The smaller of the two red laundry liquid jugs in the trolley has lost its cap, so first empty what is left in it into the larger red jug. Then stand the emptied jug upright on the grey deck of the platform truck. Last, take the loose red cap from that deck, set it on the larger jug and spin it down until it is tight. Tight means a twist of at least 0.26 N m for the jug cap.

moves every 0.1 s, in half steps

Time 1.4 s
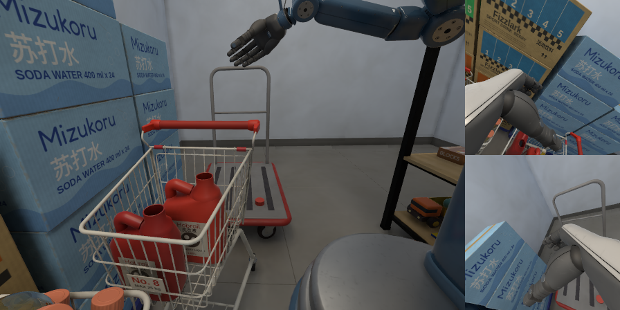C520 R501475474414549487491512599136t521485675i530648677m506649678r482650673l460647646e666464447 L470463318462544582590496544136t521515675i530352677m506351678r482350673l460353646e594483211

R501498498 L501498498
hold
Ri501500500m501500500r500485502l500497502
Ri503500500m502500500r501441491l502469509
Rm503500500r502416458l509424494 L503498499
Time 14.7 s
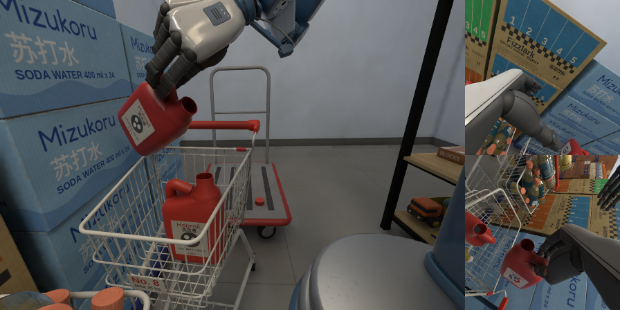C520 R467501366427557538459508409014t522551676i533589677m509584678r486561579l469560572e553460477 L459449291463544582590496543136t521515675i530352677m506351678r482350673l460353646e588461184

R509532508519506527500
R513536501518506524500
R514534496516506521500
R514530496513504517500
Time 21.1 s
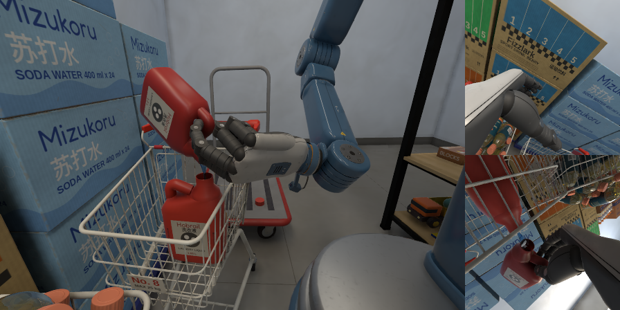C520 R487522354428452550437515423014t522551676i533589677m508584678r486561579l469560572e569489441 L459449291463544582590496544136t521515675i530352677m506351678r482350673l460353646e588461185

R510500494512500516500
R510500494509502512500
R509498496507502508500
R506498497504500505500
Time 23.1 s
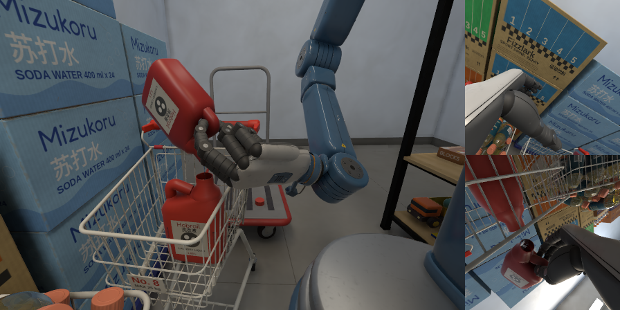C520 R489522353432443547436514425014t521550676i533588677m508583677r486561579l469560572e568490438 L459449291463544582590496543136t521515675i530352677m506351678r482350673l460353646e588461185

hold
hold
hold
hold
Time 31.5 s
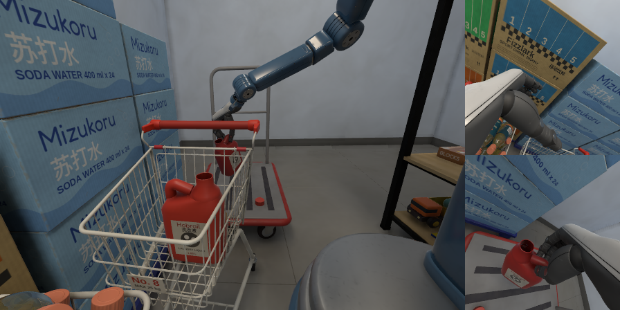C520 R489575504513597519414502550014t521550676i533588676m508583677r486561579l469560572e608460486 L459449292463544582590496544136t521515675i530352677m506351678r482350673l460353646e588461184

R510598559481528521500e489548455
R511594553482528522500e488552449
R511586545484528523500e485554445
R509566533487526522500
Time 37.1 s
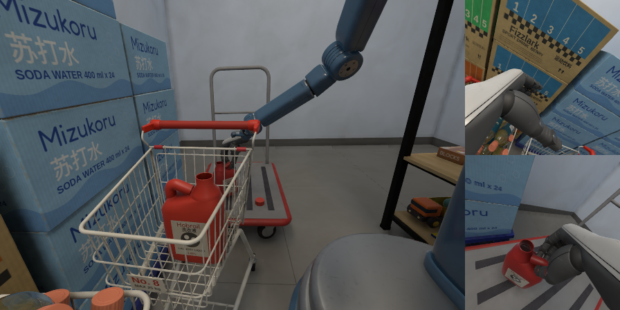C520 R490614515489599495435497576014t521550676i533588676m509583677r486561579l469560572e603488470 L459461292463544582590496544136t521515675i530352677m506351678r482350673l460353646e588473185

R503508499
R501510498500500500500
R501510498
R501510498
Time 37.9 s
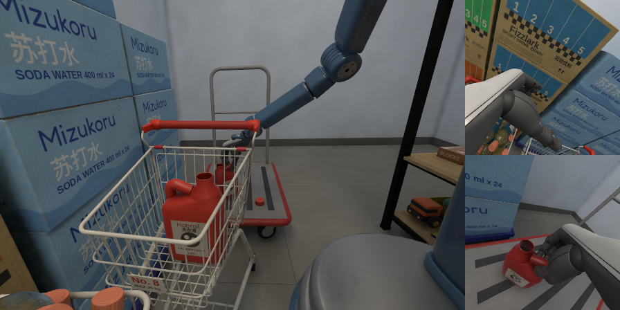C520 R490617515490599495435497576014t521550676i533588676m509583677r486561579l469560572e601489469 L459461292463544582590496543136t521515675i530352677m506351678r482350673l460353646e588473185

hold
hold
hold
Rt503527490m499485493
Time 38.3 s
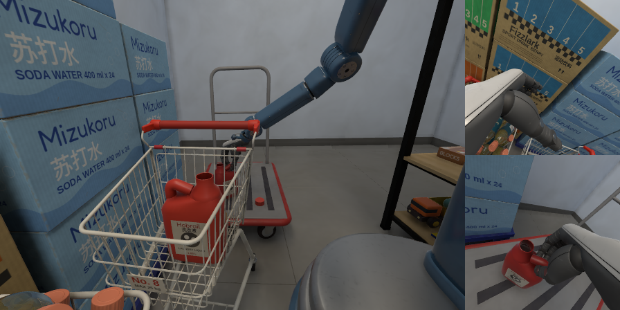C520 R490616515489599495435497576014t522550676i533588676m509583677r486561579l469560572e601489468 L459461292463544582590496544136t521515675i530352677m506351678r482350673l460353646e588473185

R500498500t501513496i499493498m499493497
Rt500499500i500501500m500499500
Rm500501500
R501496498i500501500
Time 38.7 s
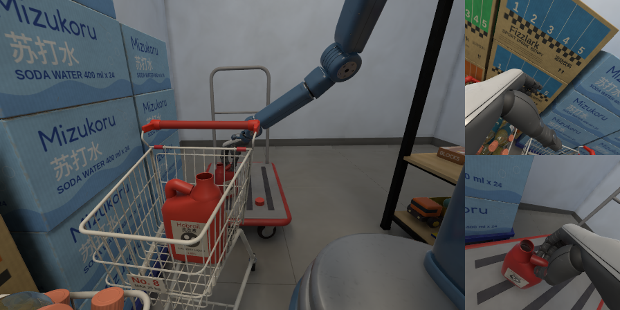C520 R490617515489599495435497576018t521547677i533589677m509584677r486561579l469560572e601489468 L459461292463544582590496543136t521515675i530352677m506351678r482350673l460353646e588473185

Rt500500499i500501500m500501500
Rt500499500i500501500m500501500
Rt500495500i500506500m500506500r500499501l500499501
Rt500488500i500512500m500511500r500498506l501498505
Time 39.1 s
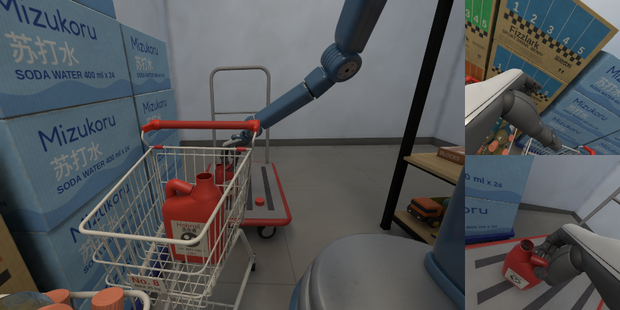C520 R490616515489599495435497576025t521545676i533593677m509588677r486560580l468559572e601489468 L459461292463544582590496543136t521515675i530352677m506351678r482350673l460353646e588473185

Rt500486500i500514501m500514500r500496507l500498504
Rt500487500i500514501m500513500r500498509l501498508
Rt500489500i500512501m500512500r500499505l500499505
Rt500490500i500510500m500510500r500500503l501500505
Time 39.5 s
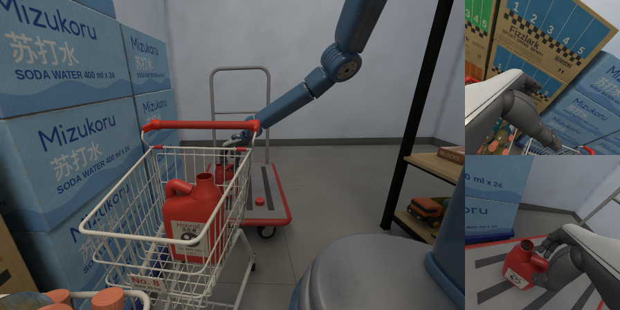C520 R490616515489599495435497576058t521529676i533611678m509605677r486557589l469557580e601489468 L459461292463544582590496543136t521515675i530352677m506351678r482350673l460353646e588473185

Ri500506500r500500503l501500502
Ri500501500r500500503l501500502
Rr500500503l500500502
Ri500497500r500500503l500499502
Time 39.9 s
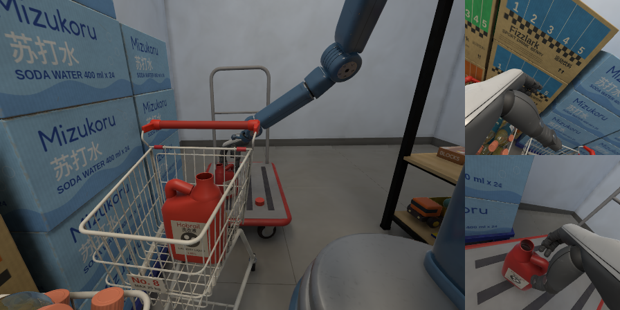C520 R490616515489599495435497576066t521523676i533613678m509609677r486557592l469557583e601489468 L459461292463544582590496543136t521515675i530352677m506351678r482350673l460353646e588473185

hold
Ri500497500l501499501
Ri500497500
R500496500
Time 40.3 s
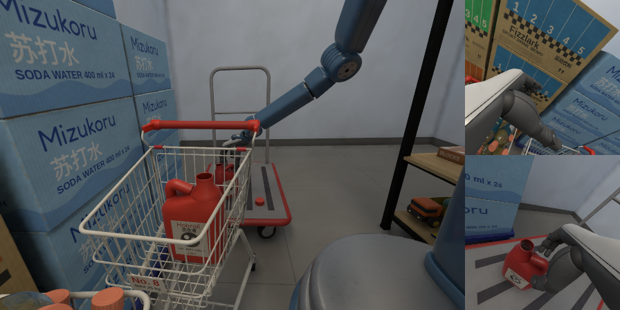C520 R490616515489599495435497576065t521523676i533610678m509609677r486557594l470556584e601489468 L459461292463544582590496543136t521515675i530352677m506351678r482350673l460353646e588473185

hold
hold
R501484498
R501464498
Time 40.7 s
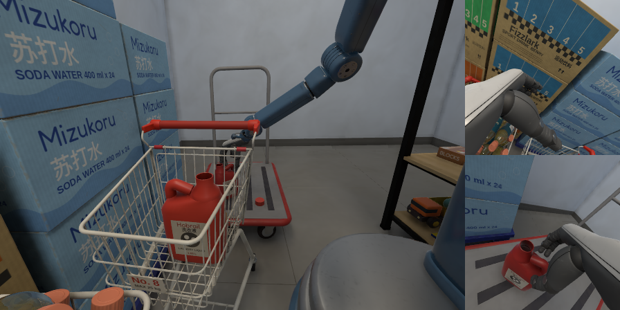C520 R490615515489599495435497576065t521523676i533609678m509609677r486557594l470556584e602489469 L459461292463544582590496543136t521515675i530352677m506351678r482350673l460353646e588473185

R508444493
R522432483501502498500
R548452465503508495500
R572488447503516490500e568512466
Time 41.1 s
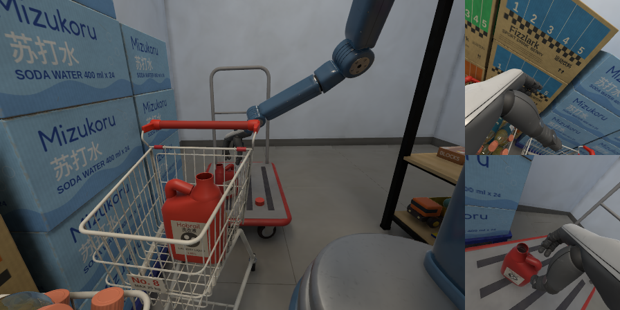C520 R497604511491600497438497578065t521523676i533609678m509609677r486557594l470556584e613486471 L459461292463544582590496543136t521515675i530352677m506351678r482350673l460353646e588473185

R588532436502520489500e561528443
R589554438500520493500e551534432
R588568445498518496500e542534432
R586574448497514498500
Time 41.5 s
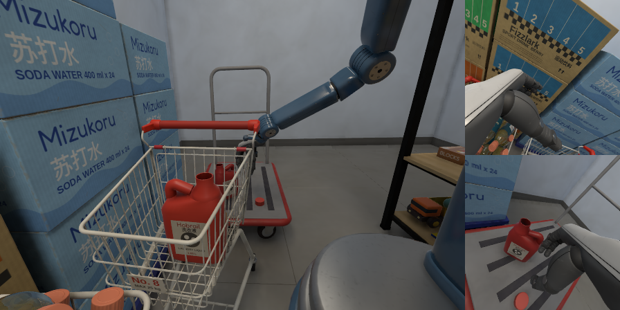C520 R514615500495600497449500586065t521523676i533609678m509609677r486557594l470556584e624492459 L459461292463544582590496543136t521515675i530352677m506351678r482350673l460353646e588473185

R579572456497510498500
R569568461499508497500
R556558472503506495500
R543550478504504493500
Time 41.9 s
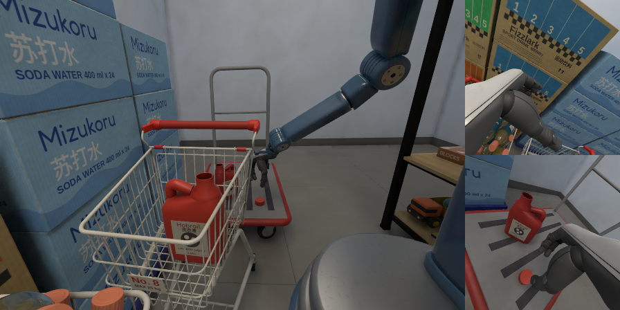C520 R527628493497600498453501588065t521523676i533609678m509609677r486557594l470556584e629497447 L459461291463544582590496544136t521515675i530352677m506351678r482350673l460353646e588473185

R526536487506502494500
R514528492
R506516494504500498500
hold
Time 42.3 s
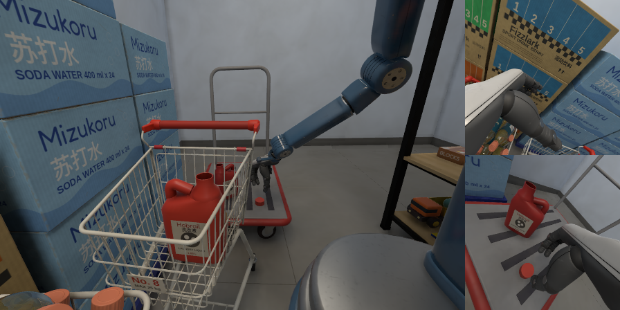C520 R530633491500600500453500588065t521523676i533609678m509609677r486557594l470556584e627499442 L459461291463544582590496543136t521515675i530352677m506351678r482350673l460353646e588473185

hold
hold
hold
hold
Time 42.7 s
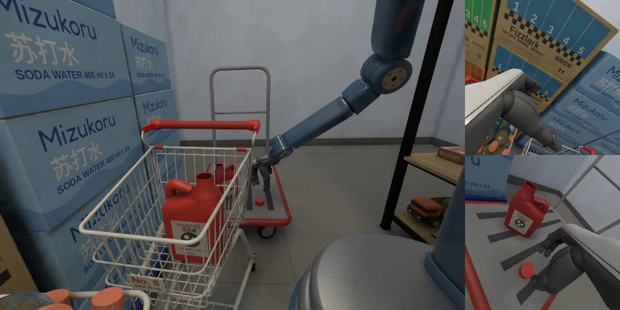C520 R530633491500600500454500589065t521523676i533609678m509609677r486557594l470556584e627500442 L459461291463544582590496543136t521515675i530352677m506351678r482350673l460353646e588473185

R501500503
hold
hold
hold
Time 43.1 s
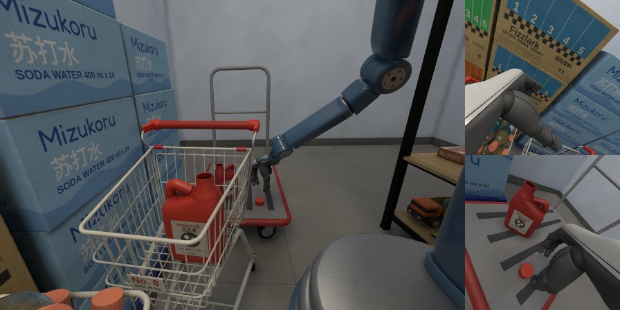C520 R530633491500600500453500589065t521523676i533609678m509609677r486557594l470556584e626500442 L459461291463544582590496544136t521515675i530352677m506351678r482350673l460353646e588473185

R501510498
R501526498500502500500
R500542496e463514488
R500550496
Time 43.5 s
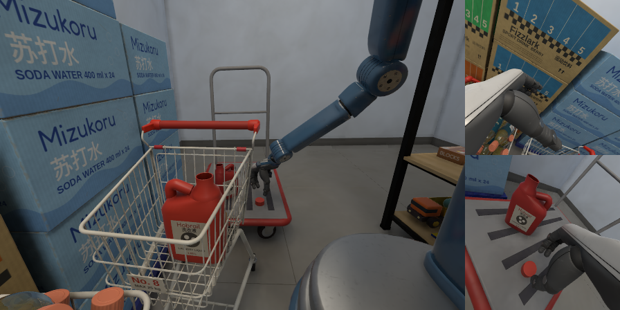C520 R529639491500600500454500589065t521523676i533609678m509609677r486557594l470556584e623501440 L459461291463544582590496544136t521515675i530352677m506351678r482350673l460353646e588473185

R500554496
R502554497
R501544498
R502534497
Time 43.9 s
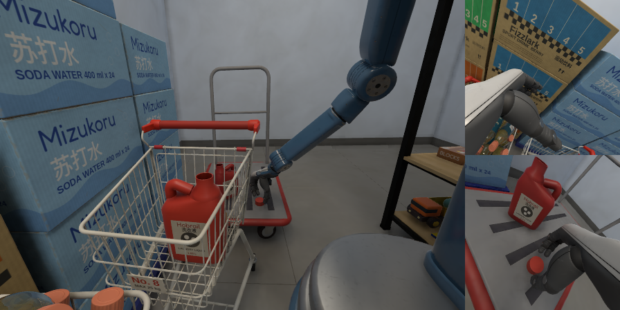C520 R529650490500600500454500589065t521523676i533609678m509609677r486557594l470556584e612505436 L459461291463544582590496544136t521515675i530352677m506351678r482350673l460353646e588473185

R501522498
R503514499
R500506500
hold
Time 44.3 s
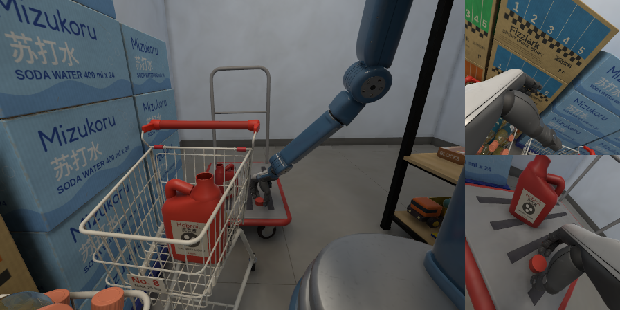C520 R529653490500600500454500589065t521523676i533609678m509609677r486557594l470556584e608506435 L459461291463544582590496544136t521515675i530352677m506351678r482350673l460353646e588473185

hold
Rt500501500i500499500m500499500
Rt500505500i500495500m500496500
Rt500508500i500492500m500492500
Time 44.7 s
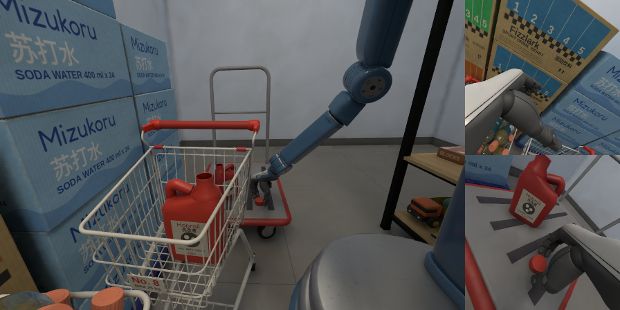C520 R529653490500600500454500589060t521526676i533606678m509607677r486557594l470556584e608506434 L459461291463544582590496544136t521515675i530352677m506351678r482350673l460353646e588473185

Rt500511500i500489500m500490500
Rt500510500i500489500m500489500
Rt500510500i500495500m500490500
Rt500497500i500501500m500496501
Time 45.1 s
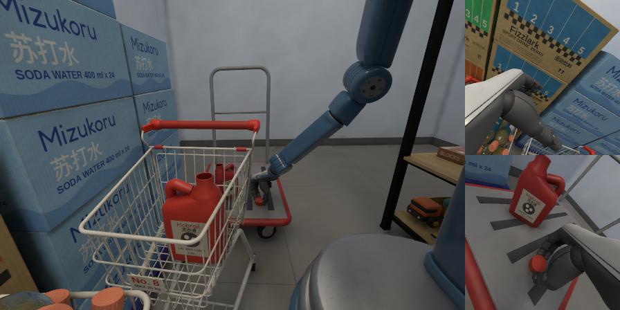C520 R529653490500600500454500589042t521533677i534598678m509596678r486557594l470556584e608506434 L459461291463544582590496544136t521515675i530352677m506351678r482350673l460353646e588473185

Rt501505499i500496499m500499499r500500499
Rt502519495i499489497m500493496r500501496l500500497
Rt503534491i498483496m500488495r500500496l501500496
Rt503536489i498482495m499486494r500500496
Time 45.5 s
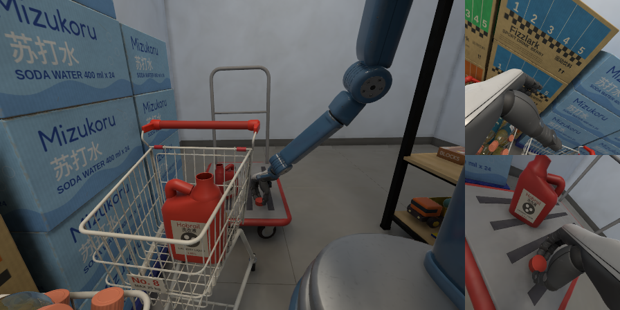C520 R529653490500600500454500589040t521535676i534597678m509595677r486557590l470556581e608506434 L459461291463544582590496544136t521515675i530352677m506351678r482350673l460353646e588473185

Ri497481495m499485495r500500496l501501496
Ri497480495r500500496
Rr500501496l501501497
Rr500501496l500501497
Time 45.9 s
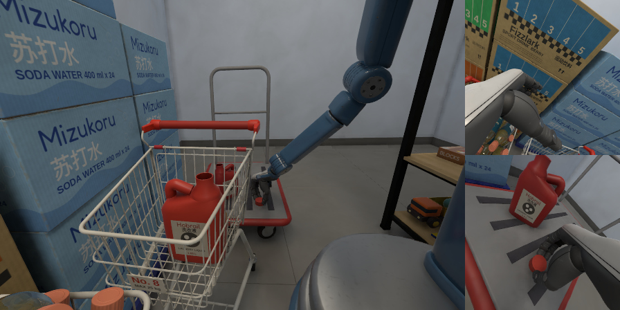C520 R529653490500600500454500589039t521536676i534597678m508595677r486557586l470557577e608506434 L459461291463544582590496544136t521515675i530352677m506351678r482350673l460353646e588473185

hold
R500486500r499501496l500501497
R497466501
R496442500501496498500r499501497l500501497
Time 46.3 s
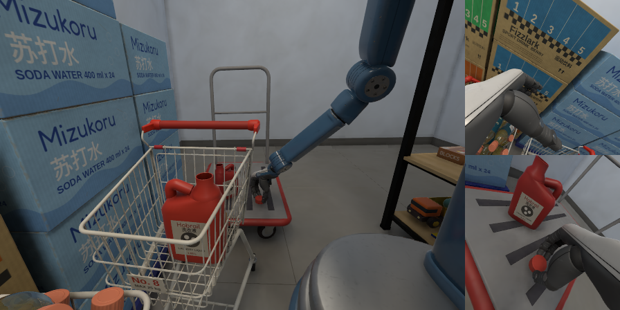C520 R529649490500600501454500589039t521536676i534597678m508595677r486558582l470558574e611505435 L459461292463544582590496543136t521515675i530352677m506351678r482350673l460353646e588473185

R491424495503488499500e569474536
R487410490505478499500r500502498l500501498e577466547
R485402487508468498500e576458556
R480396483509462496500e571452564
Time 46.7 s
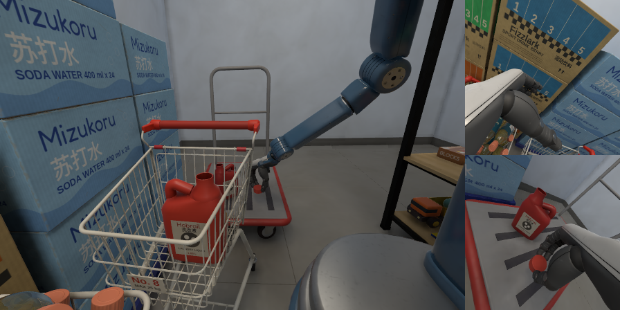C520 R527630489501600506440496580039t521536676i534597678m508595677r486560580l469559572e626499443 L459461291463544582590496543136t521515675i530352677m506351678r482350673l460353646e588473185

R479394481509460496500e561444575
R477392480509460496500e548438581
R477394475510458494500e539434585
R476394474510458494500e528430588
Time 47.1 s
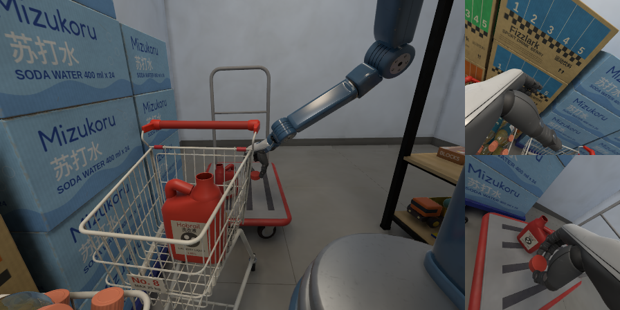C520 R523609485502599515421492560039t521536676i534597678m508595677r486560580l469559572e637488457 L459461292463544582590496543136t521515675i530352677m506351678r482350673l460353646e588473185

R475394472510458494500e517426591
R475394472508460493500e506420594
R474394469508460493500e496418595
R472396468507460495500e486414596
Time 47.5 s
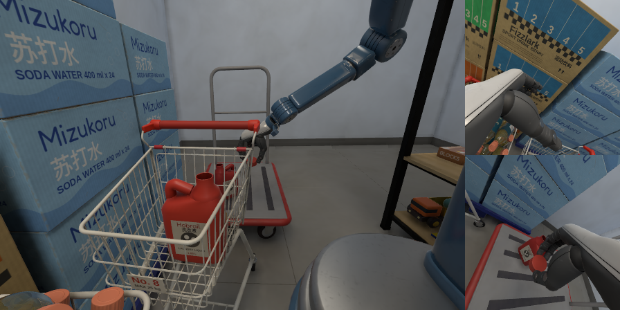C520 R518588480500597523407492536039t521536676i534597678m508595677r486560580l469559572e640473474 L459461292463544582590496543136t521515675i530352677m506351678r482350673l460353646e588473185

R473396466507458495500
R473396463508458493500
R473396459508458493500
R472398456508460493500
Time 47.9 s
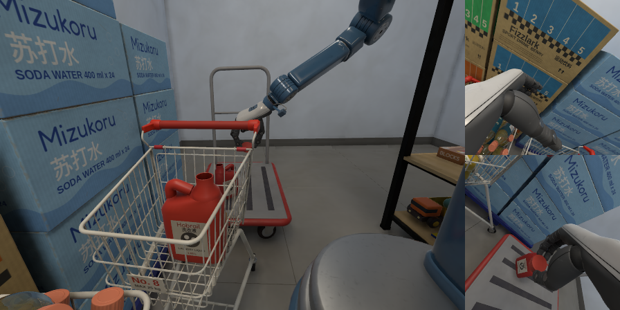C520 R513568473496595529401493508039t521536676i534597678m508595677r486560580l469559572e635456491 L459461292463544582590496544136t521515675i530352677m506351678r482350673l460353646e588473185

R471398455506460494500e437398581
R470400452506458494500e427392578
R472402449506458494500e422390570
R472404444507458495500e419394559
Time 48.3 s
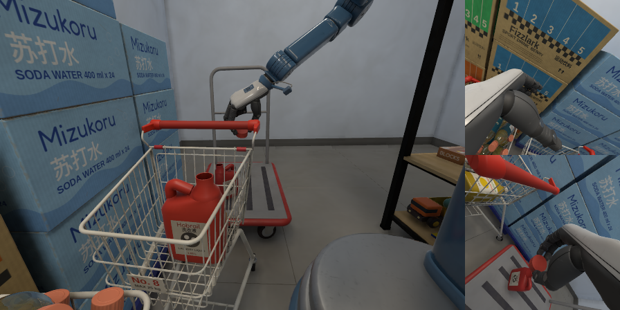C520 R507548464490594533402497479039t521536676i534597678m508595677r486560580l469559572e623436505 L459461292462544582590496544136t521515675i530352677m506351678r482350673l460353646e588473185

R471406442506458497500
R469408438505458496500
R470412436504460498500
R468414431504460498500
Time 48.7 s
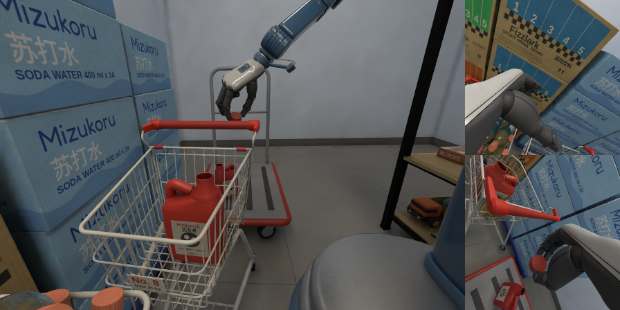C520 R501531451482593533412500453039t521536676i534597678m508595677r486560580l469559572e607417513 L459461292462544582590496544136t521515675i530352677m506351678r482350673l460353646e588473185

R470420427504458498500
R471422423503458499500
R471428418503458499500e493530496
R469436415501460498500e506578485
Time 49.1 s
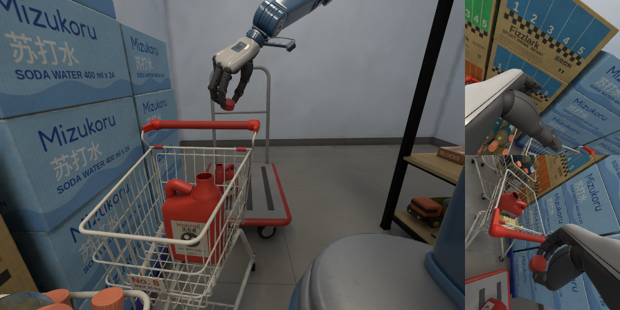C520 R495516435474592530429503429039t521536676i534597678m508595677r486560580l469559572e600414515 L459461292463544582590496543136t521515675i530352677m506351678r482350673l460353646e588473185

R470446409499460497500e503612474
R470456409501462498500e489628463
R471466402500462496500e473644452
R471472402500462496500e457652435
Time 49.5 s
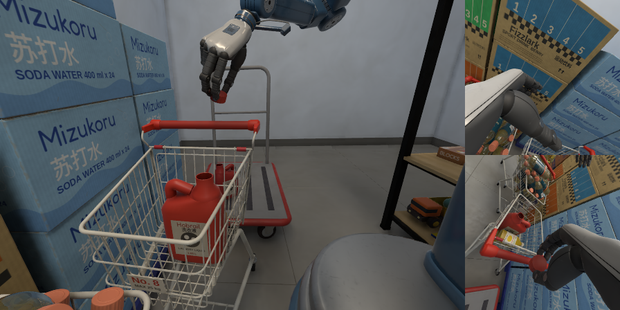C520 R489508416469592524451506413039t521536676i534597678m508595677r486560580l469559572e599439508 L459461292462544582590496544136t521515675i530352677m506351678r482350673l460353646e588473185

R474482402500464493500i497479494r499501499e444648426
R476490403501466491500e426618429
R475500400500466488500e405588433
R473506399500466488500e393570433
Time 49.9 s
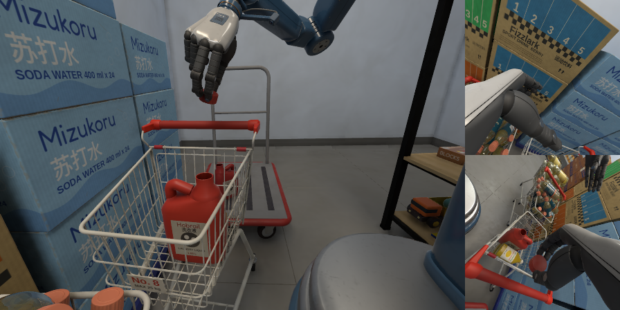C520 R483507395470594517475509404039t521536676i534597678m508595677r485561579l469559572e584463493 L459461291462544582590496544136t521515675i530352677m506351678r482350673l460353646e588473185

R475518395499466486500e390566427
R475524395498466483500e390558422
R476534398496466479500e395548418
R477540404494466478500e405540417
